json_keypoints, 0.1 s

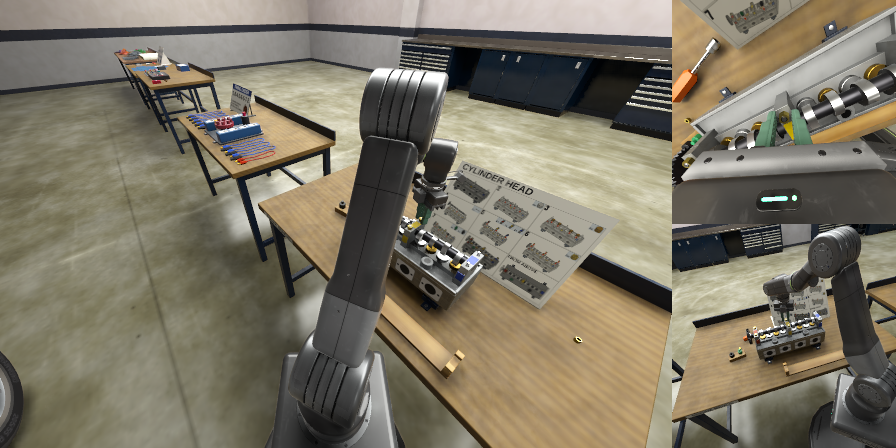R 522 -298 196, 0 1 -100, -97 -25 0, 21. Base. Camera -84 -3 703, 75 -1 -66, -2 -100 0
{"arm": {"points": [521.8, -298.3, 316.3, 541.7, -292.5, 196.3, 501.8, -302.8, 196.3]}, "base": [0.0, 0.0, 0.000]}

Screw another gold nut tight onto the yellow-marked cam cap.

{"arm": {"points": [520.8, -297.2, 316.4, 531.4, -295.0, 196.4, 511.9, -300.0, 196.3]}, "base": [-0.1, 0.0, 0.000]}
